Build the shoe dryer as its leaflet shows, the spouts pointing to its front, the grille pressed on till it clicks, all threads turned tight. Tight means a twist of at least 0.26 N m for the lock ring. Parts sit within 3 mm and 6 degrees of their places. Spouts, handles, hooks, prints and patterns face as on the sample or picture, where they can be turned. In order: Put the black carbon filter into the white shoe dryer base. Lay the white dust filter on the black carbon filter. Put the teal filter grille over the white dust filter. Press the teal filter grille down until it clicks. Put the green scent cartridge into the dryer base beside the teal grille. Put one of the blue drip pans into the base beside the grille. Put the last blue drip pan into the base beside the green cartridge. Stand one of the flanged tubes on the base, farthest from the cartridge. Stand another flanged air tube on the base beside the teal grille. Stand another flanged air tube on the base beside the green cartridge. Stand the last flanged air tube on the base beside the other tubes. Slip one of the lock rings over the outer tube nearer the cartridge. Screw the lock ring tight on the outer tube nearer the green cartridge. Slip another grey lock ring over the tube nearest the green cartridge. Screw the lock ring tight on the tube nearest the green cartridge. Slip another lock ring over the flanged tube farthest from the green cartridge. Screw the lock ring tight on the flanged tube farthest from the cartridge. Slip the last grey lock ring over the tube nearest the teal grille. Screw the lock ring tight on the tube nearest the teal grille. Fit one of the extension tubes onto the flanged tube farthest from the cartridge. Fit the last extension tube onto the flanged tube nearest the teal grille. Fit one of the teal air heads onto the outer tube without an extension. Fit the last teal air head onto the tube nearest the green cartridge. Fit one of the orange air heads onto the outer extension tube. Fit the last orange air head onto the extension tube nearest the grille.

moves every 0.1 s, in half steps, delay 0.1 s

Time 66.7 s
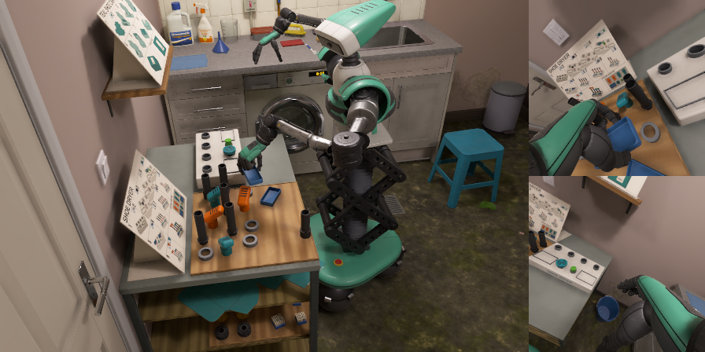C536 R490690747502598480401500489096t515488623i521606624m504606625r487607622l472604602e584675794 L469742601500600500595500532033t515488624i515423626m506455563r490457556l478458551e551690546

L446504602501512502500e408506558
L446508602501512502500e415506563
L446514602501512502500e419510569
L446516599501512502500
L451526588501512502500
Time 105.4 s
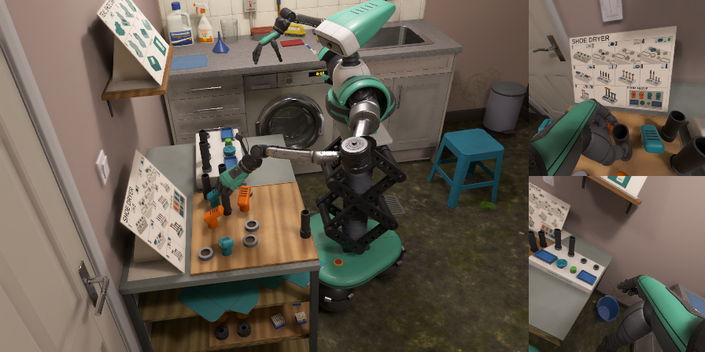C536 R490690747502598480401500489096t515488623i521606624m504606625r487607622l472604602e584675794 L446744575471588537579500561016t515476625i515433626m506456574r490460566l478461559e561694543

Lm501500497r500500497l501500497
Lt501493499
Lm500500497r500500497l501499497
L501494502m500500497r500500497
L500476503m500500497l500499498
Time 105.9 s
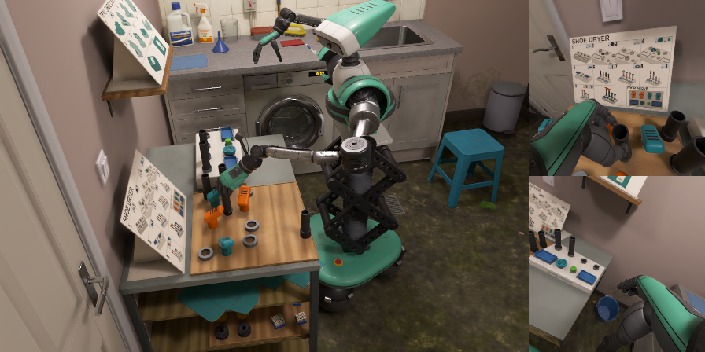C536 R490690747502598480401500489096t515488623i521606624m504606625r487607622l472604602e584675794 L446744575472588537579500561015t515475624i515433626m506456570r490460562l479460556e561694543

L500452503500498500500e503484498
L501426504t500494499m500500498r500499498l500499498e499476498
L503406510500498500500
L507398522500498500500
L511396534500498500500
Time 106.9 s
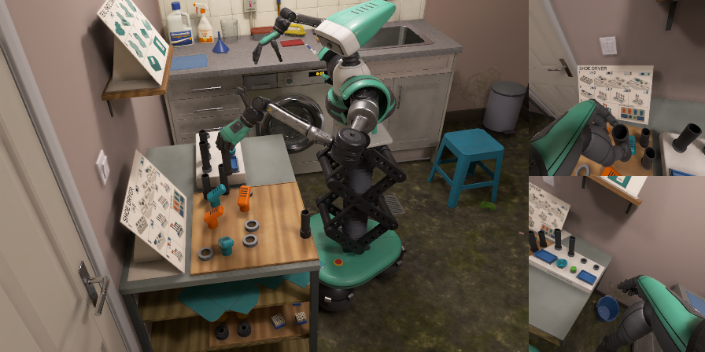C536 R490690747502598480401500489096t515488623i521606624m504606625r487607622l472604602e584675794 L450706597470588536577500564015t515475624i515433626m507456567r490459559l478459553e551686546

L495482611500498500500
L489494613
L484504613500498500500
L478508611e420498559
L474512609500498500500e423492567
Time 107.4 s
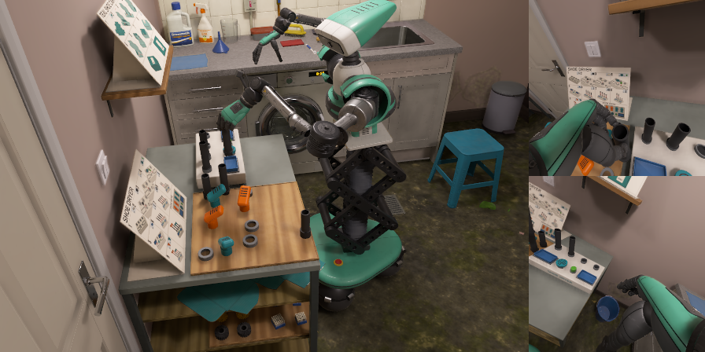C536 R490690747502598480401500489096t515488623i521606624m504606625r487607622l472604602e584674794 L448704622469588535576500565015t515475624i515433626m507456567r490459559l478459553e535685555

L467516607500498500500e426496575
L463516605501498502500e430498584
L458522601500498500500e439502585
L454522599500498500500e445502590
L448526595501498502500e450504597
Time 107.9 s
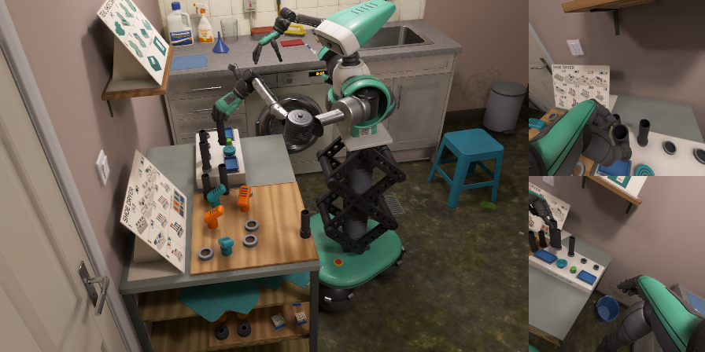C536 R490690747502598480401500489096t515488623i521606624m504606625r487607622l472604602e584675794 L439709650469589535575500567015t515475624i515433626m507456567r490459559l478459553e517684574

L443528592501498502500e458506598
L437530586e464506603
L433532581500498503500e472506607
L433536571500496503500
L440538557
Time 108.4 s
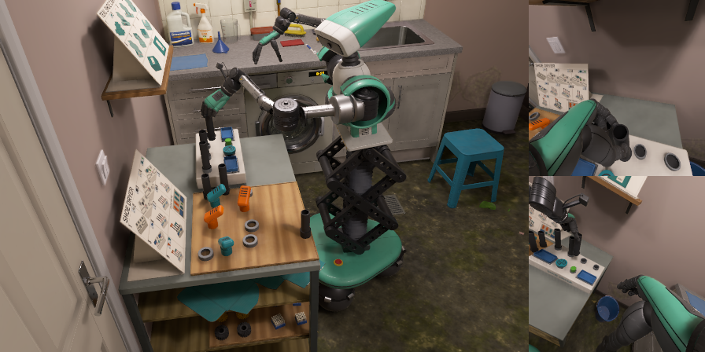C536 R490690747502598480401500489096t515488623i521606624m504606625r487607622l472604602e584675794 L424716673468589534573500568015t515475624i515433626m507456567r490459559l479459553e507685601

L456540535
L475540516
L488528504
hold
hold
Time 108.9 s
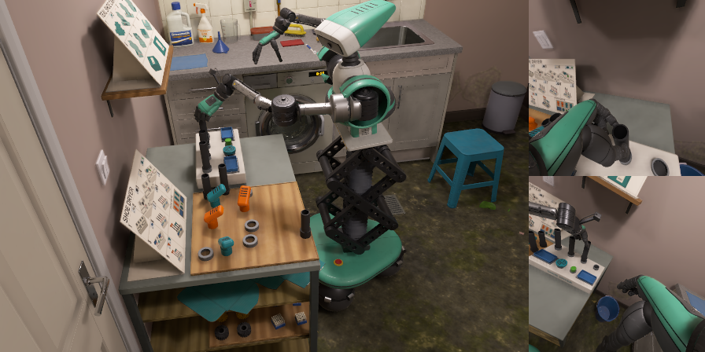C536 R490690747502598480401500489096t515488623i521606624m504606625r487607622l472604602e584675794 L416725680468588534572500569015t515475624i515433626m507456567r490459559l479459553e506689616

hold
hold
L500504497
L500508497501500502500
L500510497504500502500
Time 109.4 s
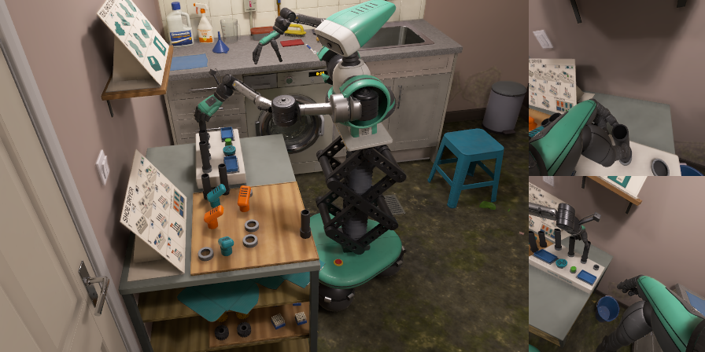C536 R490690747502598480401500489096t515488623i521606624m504606625r487607622l472604602e584675794 L416726680467588534572500569015t515475624i515433626m507456567r490459559l479459553e506689616

L502508499
L502506499
hold
L502506499
L502508499
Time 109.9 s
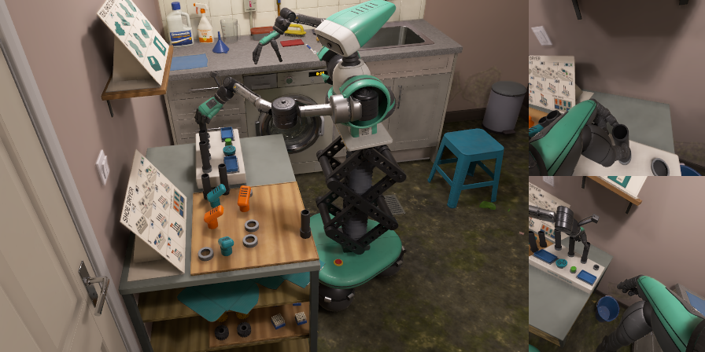C536 R490690747502598480401500489096t515488623i521606624m504606625r487607622l472604602e584675794 L416727680467587536572500569015t515475624i515433626m507456567r490459559l479459553e506691614

L500512500
L500510500
L500512500
L502512499
L502512499
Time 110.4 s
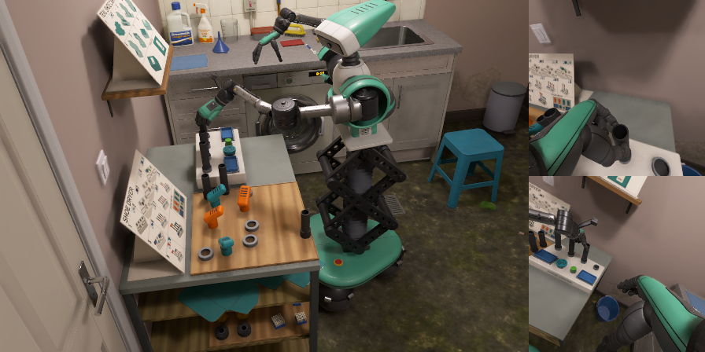C536 R490690747502598480401500489096t515488623i521606624m504606625r487607622l472604602e584675794 L416730680467587536572500569015t515475624i515433626m507456567r490459559l479459553e506692614

L500510500
L500506500
hold
L500500500
hold
Lt499494499r500499500
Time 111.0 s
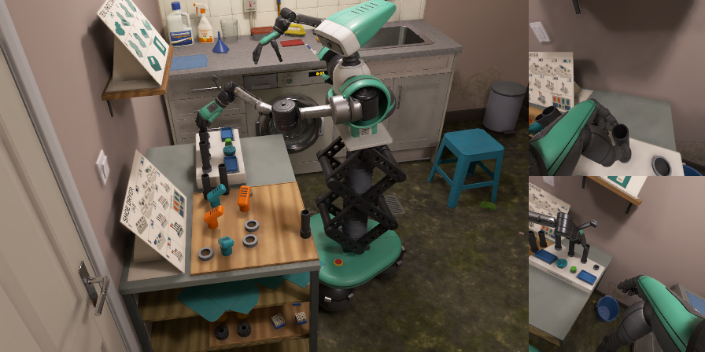C536 R490690747502598480401500489096t515488623i521606624m504606625r487607622l472604602e584675794 L416732680467587536572500569015t515476624i515433625m507456567r490459559l479459553e506693614

hold
hold
L500500500
hold
Ri498500500m500487500r500495501
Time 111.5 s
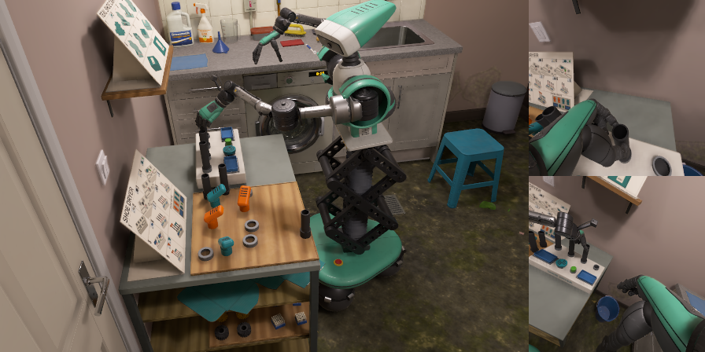C536 R490690747502598480401500489096t515488623i521606624m504606625r487607622l472604602e584675794 L416732680467587536572500569015t514475624i515433625m507456567r490458559l479459553e506693614

Ri496500500m500461491r500472499l501485506
Ri495500500m501444468r501440477l505454502
Rm502455454r502443452l507437477
Ri498500500m502479461r505469448l506454454
Rm501495480r502494469l504484459
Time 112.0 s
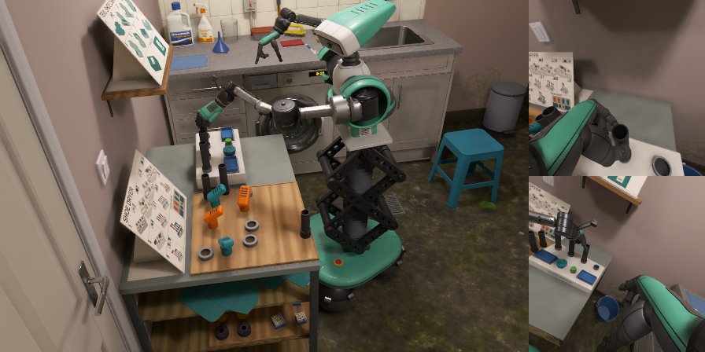C536 R490690747502598480401500489072t515488623i516604624m505546586r490542586l477544593e584675794 L416732680467587536572500569015t514475624i515433625m507456567r490458559l479459553e506693614

Rr500500490l500500480
Rr500500498l500502495
Rr500500499l501500497
R500498493497500500500
R500496483489502498500
R497494470478504497500
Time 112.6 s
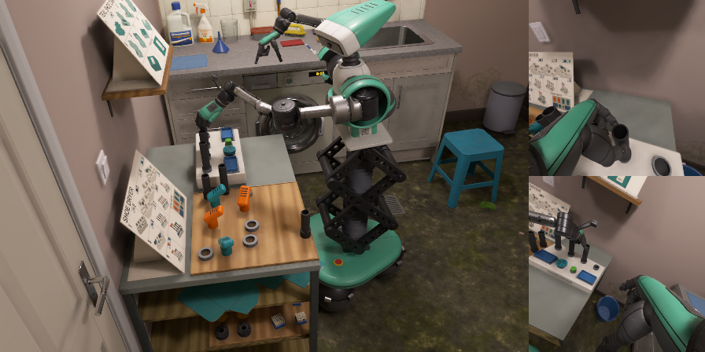C536 R490690746502598479401500489072t515488623i515606624m506544575r490540567l479539560e584675794 L416732680467587536572500569015t514475624i515433625m507456567r490458559l479459553e506693614

R498492457466506495500
R498486444457508492500
R497478432447512489500
R497468425438514484500
R498458420428516476500
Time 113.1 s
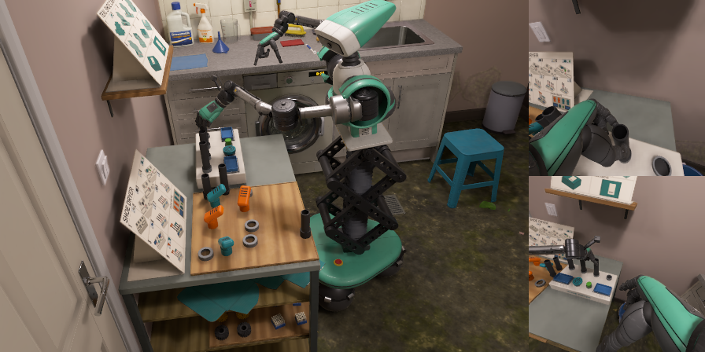C536 R489687733505586450400503495072t515488623i515606624m506544575r490540566l479539560e582676795 L416732680467587536572500569015t514475624i515433625m507456567r490458559l479459553e506693614

R498446420419518468500
R495434426412520461500
R490422436404522451500
R482414449396524440500
R472412466391524429500
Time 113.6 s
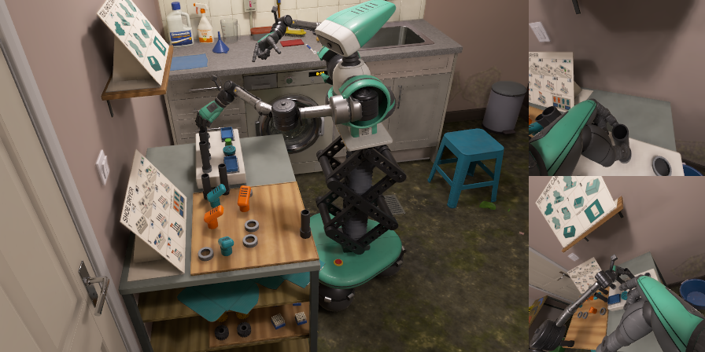C536 R488669712509528405405533500072t515488623i515606624m506544575r490540566l479539560e579677795 L416732680467587536572500569015t514475624i515433625m507456567r490458559l479459553e506693614

R461416487388524419500
R448428506385522408500
R435448526381520399500
R425472540379518393500
R422494553379516390500
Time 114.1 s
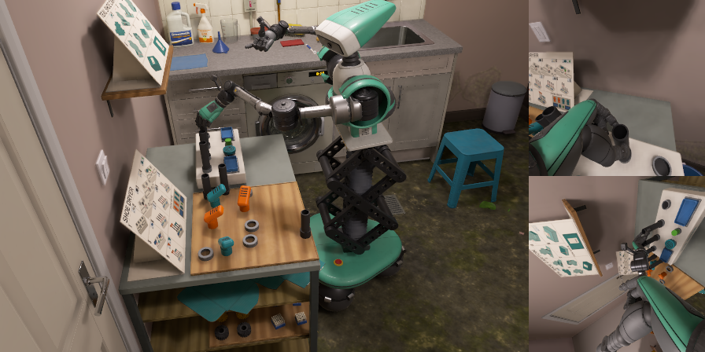C536 R475646710473438426446573459072t515488623i515606624m506544575r490540566l479539560e574678796 L416732680467587536572500569015t514475624i515433625m507456567r490458559l479459553e506693614

R426518557378516389500
R433544554378514386500
R451552548382514393500
R472544543386514403500e496510501
R492538533391514409500
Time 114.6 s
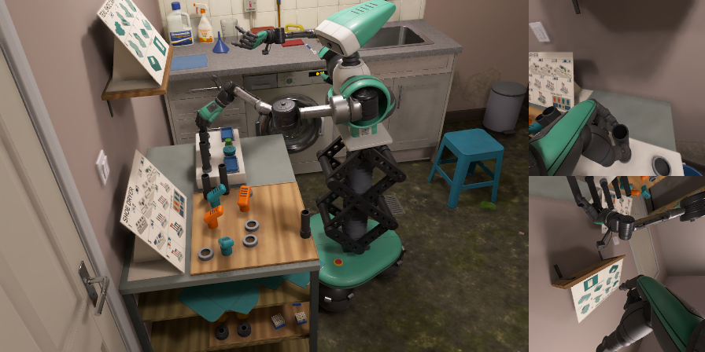C536 R455653727407463501490520403072t515488623i515606624m506544575r490540566l479539560e570681797 L416732680467587536572500569015t514475624i515433625m507456567r490458559l479459553e506693614

R505548526394516410500
R512566533399526410500
R518588549408538406500e510508500
R531598552417544407500e509512498
R547596540424546410500e510512500
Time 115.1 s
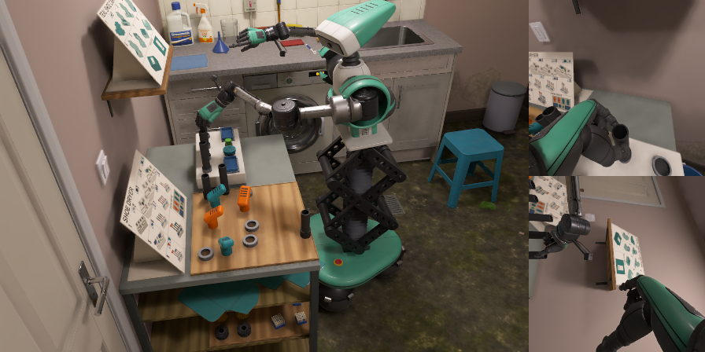C536 R456672737416552516456452425072t515488623i515606624m506544575r490540566l479539560e572682796 L416732679467587536572500569015t514475624i515433625m507456567r490458559l479459553e506693614

R562586526431546414500e509506498
R572574517439544418500e506506498
R574554510450540425500e506510501
R558504512465532446500e494506502
R541458515479522465500e477500502
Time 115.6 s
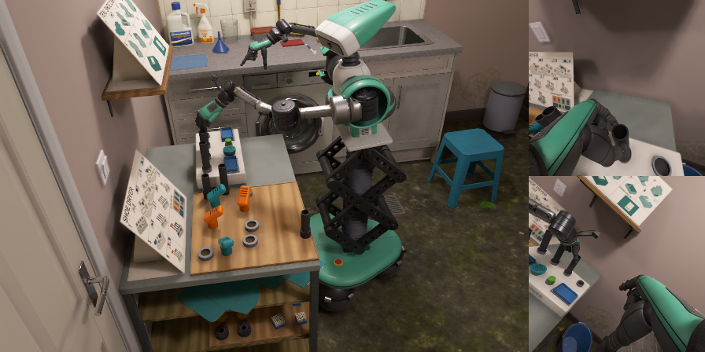C536 R475695743477597490405476479072t515488623i515606624m506544575r490540566l479539560e575684796 L416732680467587536572500569015t514475624i515433625m507456567r490458559l479459553e506693614

R531434515487514479500e470500503
R529436513491510484500e471498501
R529444513493508488500e476498501
R529454509494506489500
R525464507496504491500
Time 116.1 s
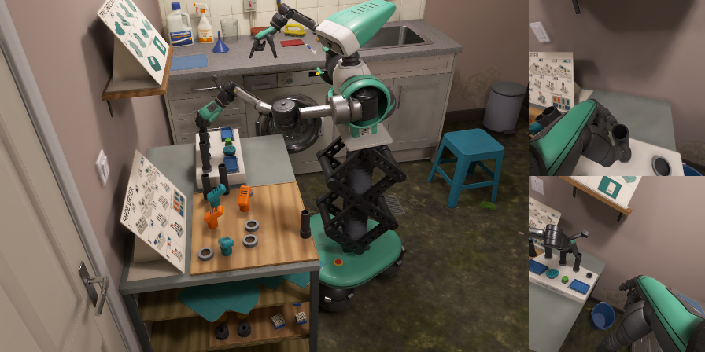C536 R485682746496598479400494495072t515488623i515606624m506544575r490540566l479539560e570684797 L416732680467587536572500569015t514475624i515433625m507456567r490458559l479459553e506693614

R521472505497502492500
R515480504498502494500
R508490501
hold
hold
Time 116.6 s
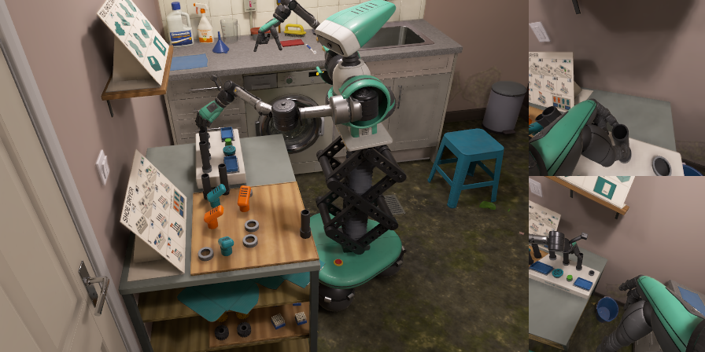C536 R490676747501597476400500498072t515488623i515606624m506544575r490540566l479539560e568684797 L416732680467587536572500569015t514475624i515433625m507456567r490458559l479459553e506693614

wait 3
R499500498
hold
hold
R500500500t500501500i500499500 Li501506499
R499498498t500506502i500494502 L500498500t500497500i500503500
R487486489t500511501i500489501 Lt500501500i500499500
R475474476t500515501i500485501
R454468454i500488500 Lt500502500i500498500
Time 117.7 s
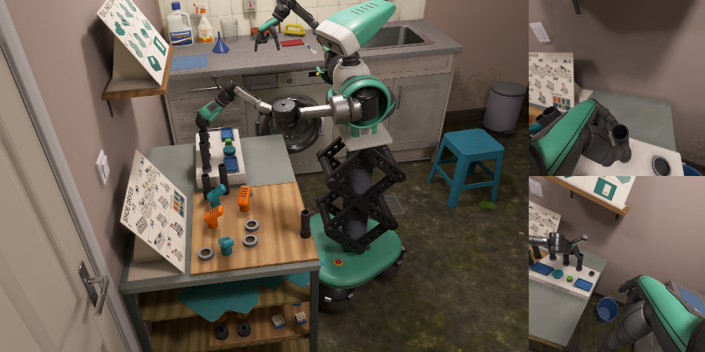C536 R488674746501597476400500497058t515496625i515596626m506544575r490540566l479539560e566683797 L416731680467587535572500569017t514476625i515432626m507456567r490458559l479459553e506693614

R441470434t500510500i500489500 L499496498t500502500i500498500
R433472420t500512500i500489500 L499478498t500504500i500496500
R435476411t500506500i500496500m500500499r500500499e398468463 L504458495t500507500i500492500m500500502r500501503l500500502
R436480406498500501500t501519498i501483498m500500497r500500497l500501498e405466456 L523450473499504498500t501505500m500500505r500501505l500500503
R440480402t500501500i500498500m500499500r499500500l500501500e413464450 L542456446498508497500m500500506l500502505
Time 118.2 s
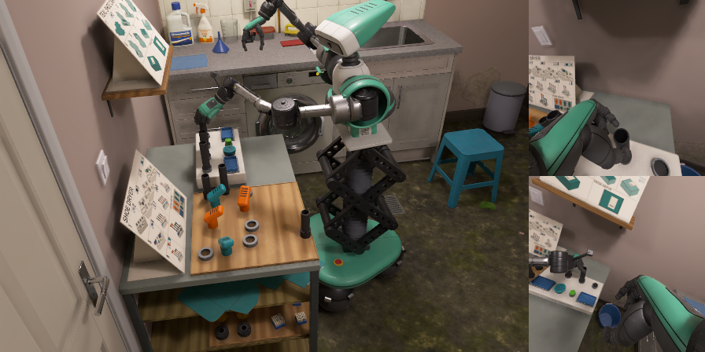C536 R472667727501597476400501497034t515512625i515580626m506544574r490540566l479539559e541676791 L416726679467587536573500569026t514482625i515425626m507456568r490459561l478459554e506691614

R444484397t500501500i500498500m500500501r500500501l500500501 L559468424495512496500r500501503l501502503
R446484396t499495500i499506500 L564476415495514496500m500500503r500500502l501501503
R448488396 L569486412495514494500r500500502e535498385
R451488397 L569490412495514494500l500500501e542496389
R457490395 L572492412495514494500e550496396
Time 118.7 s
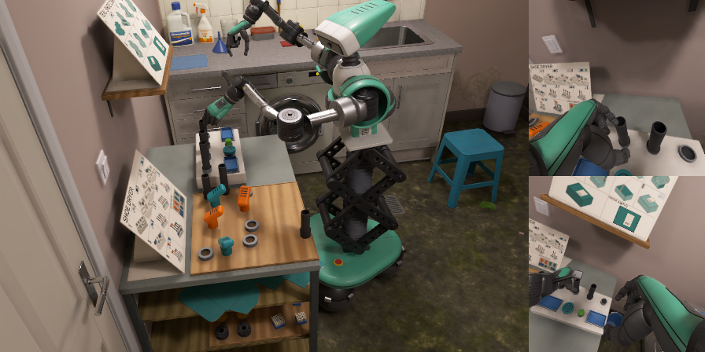C536 R458663701501597476400501497030t515515624i515578625m506544574r490540566l479539560e519667776 L431719659473590535579500561029t515484625i515423626m507456574r490459566l479461559e510689589

R459494394 L572492412495514494500e560500399
R462496391 L571492411494514495500e566498407
R464500390 L571494411494514495500e574498411
R468502389 L571496411495514496500e581496418
R471506390 L571496411495514496500
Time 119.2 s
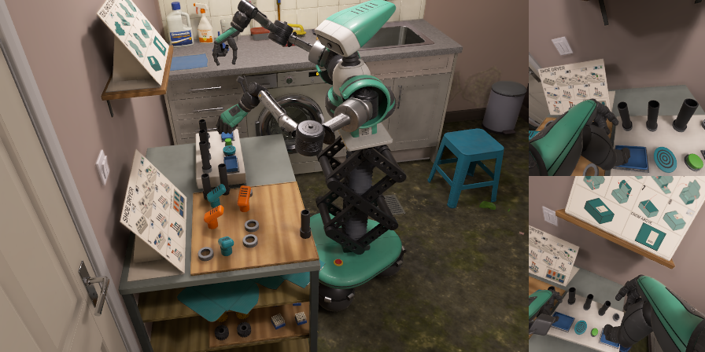C536 R447663673501597476400501497031t515515624i515578625m506544574r490540566l479539560e506660754 L449717636479592534586501551029t515484625i515423626m507456574r490459566l479461559e525689564

R475512389 L571496411494514495500
R478518389 L572494412494514495500
R482526391 L572496412494514495500
R483536393e494500410 L570496413495514496500
R488546397e497506415 L569496412495514496500
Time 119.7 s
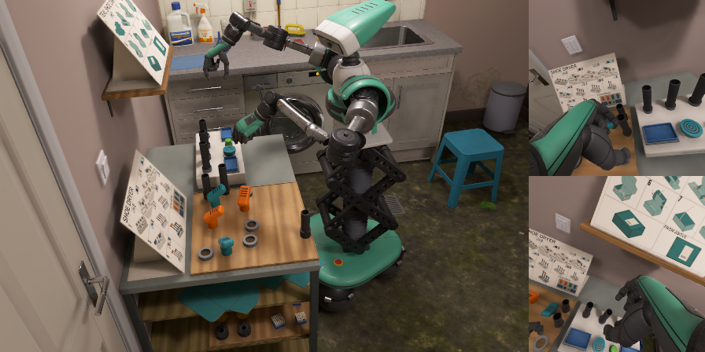C536 R441667645501597476400500497031t515515624i515578625m506544574r490540566l479539560e500658729 L467717613486594530592501540029t515484625i515423626m507456574r490459566l479461559e551687546

R492554402e500514423 L569496412495512496500
R495568409e500524433 L570496413495512496500
R498580420 L570496413493514498500
R500592433e498530454 L570498413493514498500
R503598443e501526467 L569500412493514498500
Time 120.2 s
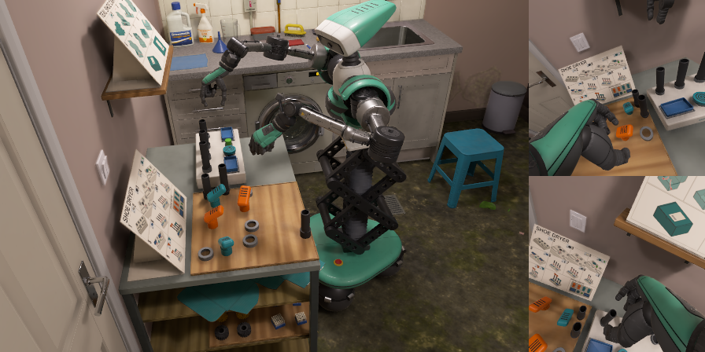C536 R440687619501597476400500497031t515515624i515578625m506544574r490540566l479539560e500663707 L487716588492596526596501528029t515484625i515423626m507456574r490459566l479461559e589682541

R504604455e496534478 L570500413495514496500
R503606463e493540483 L569502412494512499500e599498534
R503610473 L569506412494512499500e587504537
R503612480 L569510415493514498500e577506537
R502608486e492558496 L561520425493514498500e562502534
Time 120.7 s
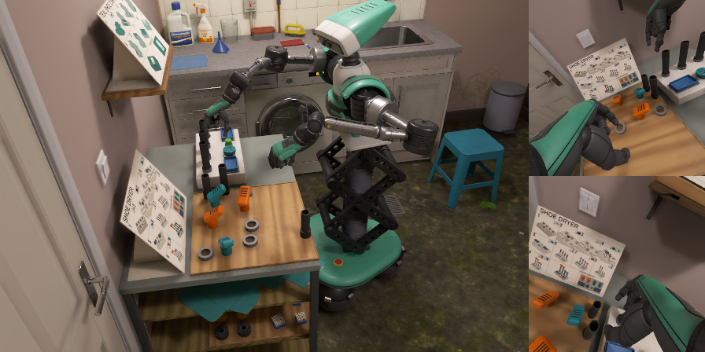C536 R440712611500597476400500497031t515515624i515578625m506544574r490540566l479539560e499671703 L503717567495597523598501518029t515484625i515423626m507456574r490459566l479461559e611682547

R501604492e493558498 L549528439493510498500e543506525
R500594497e496548498 L528522464496506498500e523506515
R499576498e499542498
R500546500e500530500
R500518500
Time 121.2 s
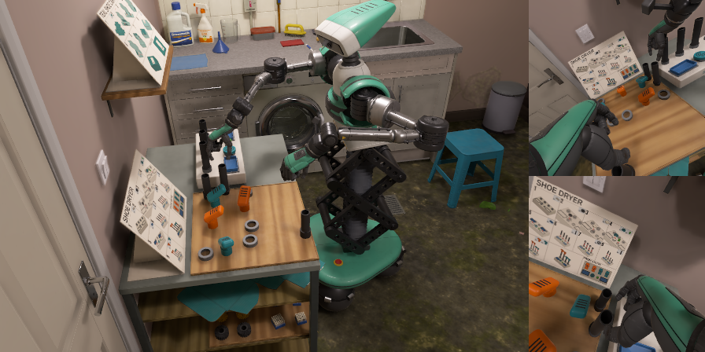C536 R441736609501597476400500497031t515515624i515578625m506544574r490540566l479539560e497684702 L511721557497598520599500511029t515484625i515423626m507456574r490459566l479461559e621683553

hold
hold
hold
hold
R503506498
R506516495
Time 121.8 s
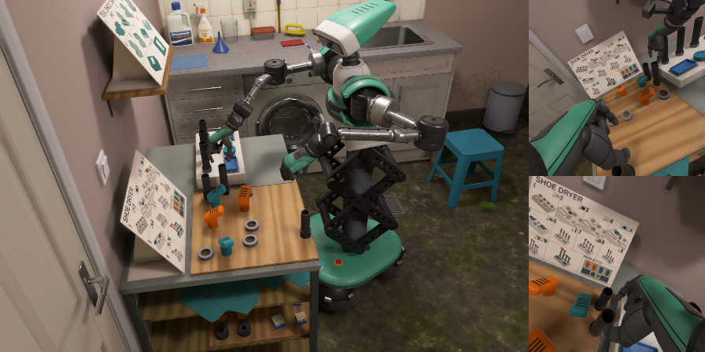C536 R441737609500597476400500497031t515515624i515578625m506544574r490540566l479539560e498686701 L511721557498598520599500511029t515484625i515423626m507456574r490459566l479461559e621682553

R508532494
R505542496t500503500i500498500
R502538499t500505500i500495500
R501524502t500505500
Rt500504500i500496500
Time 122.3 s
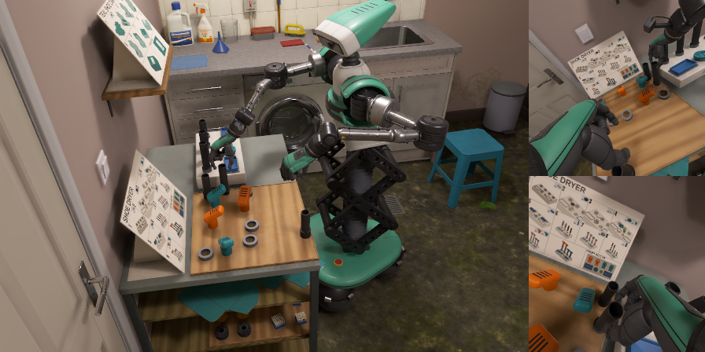C536 R442745608500597476400500497026t515518624i515575625m506544574r490540566l479539560e498690700 L511721557498598520599500511029t515484625i515423626m507456574r490459566l479461559e621682553

Rt500504500i500496500
hold
Rt500503500i500497500
R498500501t500503500i500496500
Rt500504500
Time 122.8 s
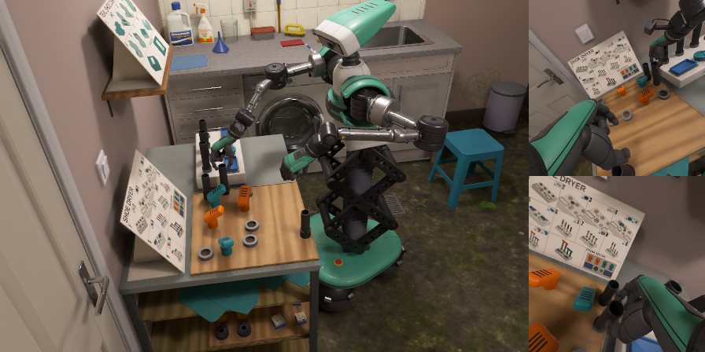C536 R442745608500597476400500497019t515523624i515571625m506544574r490540566l479539560e498690701 L511721557498598520599500511029t515484625i515423626m507456574r490459566l479461559e621682553

R500500500t500504500i500496500
Rt500501500i500499500
Rt500504499i500495499m500500498r500500498l500500498
Rm500500497r500500497
R500496500t500506499i500494499m500500497l501500497
R501476502m500500497r500500497
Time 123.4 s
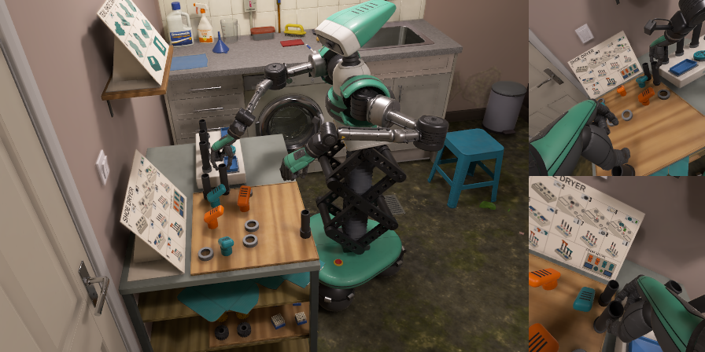C536 R442745608500597476400500497015t515525624i515568625m506544572r490540564l478539558e498690700 L511721557498598520599500511029t515484625i515423626m507456574r490459566l479461559e621682553

R501452504i501495499m500500497r500500497l501501498
R505428516m500500497r500500497l500500498
R510416530499502498500
R515414554m500500498r499501498l500501498
R519424576500502500500
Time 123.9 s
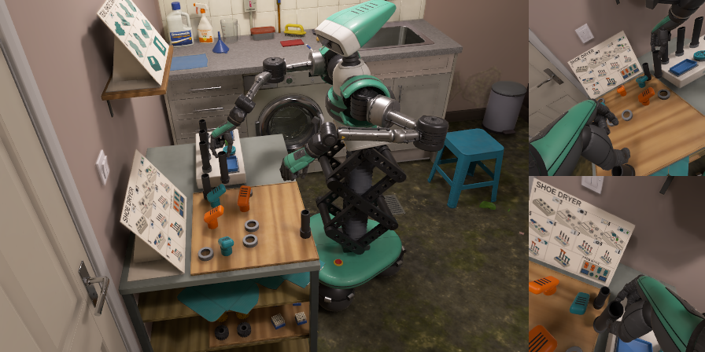C536 R443730612500597475400500498015t515526624i515568625m506544568r490540560l479539555e497685705 L511721557498598520599500511029t515484625i515423626m507456574r490459566l479461559e621682553

R514442597500502500500
R510458607502502499500e496480605
R502472613502502499500e503486605
R494480614502504499500e509492600
R487486614e516498600
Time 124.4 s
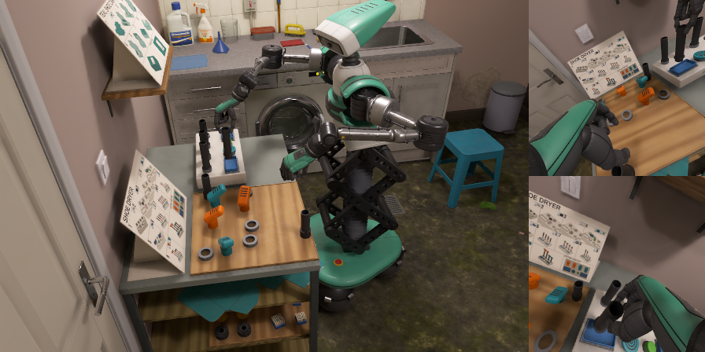C536 R446718638499597475400499500015t515526624i515568625m506544567r490541559l479541554e495679729 L511721557498598520599500511029t515484625i515423626m507456574r490459566l479461559e621683553

R482492613500502497500e522500593
R472494613
R466498609500502500500
R460502607500504500500
R453504604502504499500
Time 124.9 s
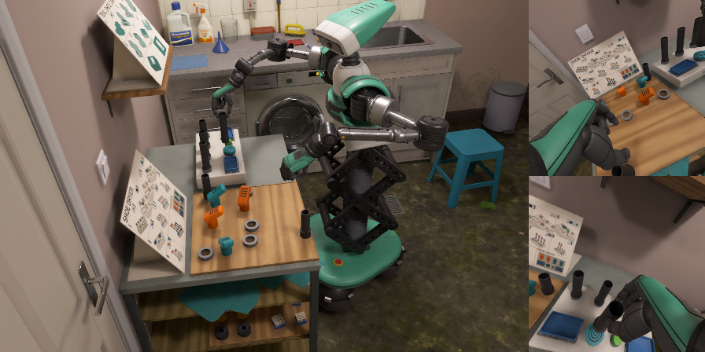C536 R439716666499597475400500503015t515526624i515568625m506544567r490541559l479541554e501680753 L511721557498598520599500511029t515484625i515423626m507456574r490459566l479461559e621683553

R446506602e527506550
R441508598500502500500e524502539
R434510593500504500500
R429510585
R429522575500504500500
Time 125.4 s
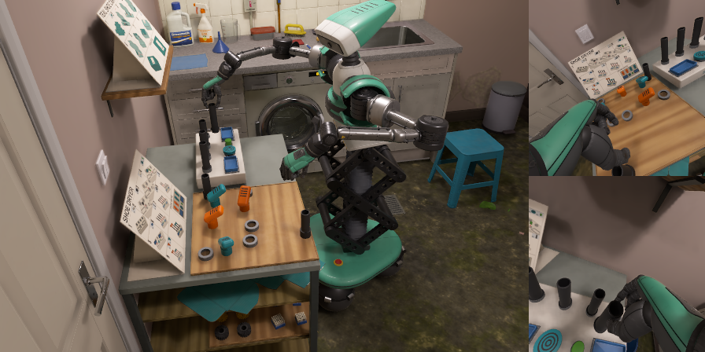C536 R424718692499597476400501505015t515526624i515568625m506544567r490541559l479541554e507682765 L511721557498598520599500511029t515484625i515423626m507456574r490459566l479461559e621682553

R431524561
R450534540501502502500 L500500500
R471538521501502502500t502505499
R490526507
hold
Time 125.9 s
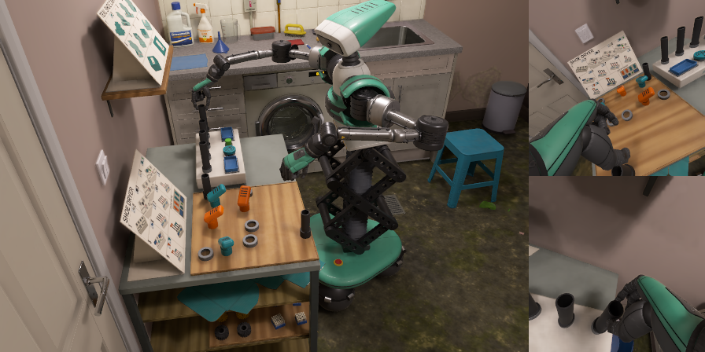C536 R412726703499597476400501507015t515526624i515568625m506544567r490541559l479541554e506686764 L511721557498598520599500511029t515484625i515423626m507456574r490459566l479461559e621682553

hold
hold
R500500500
R499504498501500502500
R499508498
R500508497
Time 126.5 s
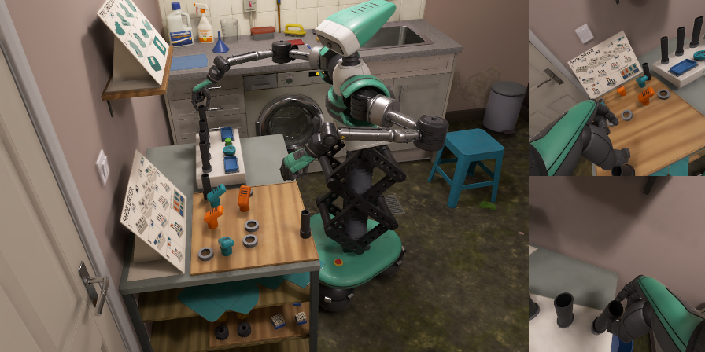C536 R411727703498597476400500507015t516526624i515568625m506544567r490541559l479541554e506686764 L511721557498598520599500511029t515484625i515423626m507456574r490459566l479461559e621682553

hold
R500506500
R500510500t499505499
R500512500
R500510500
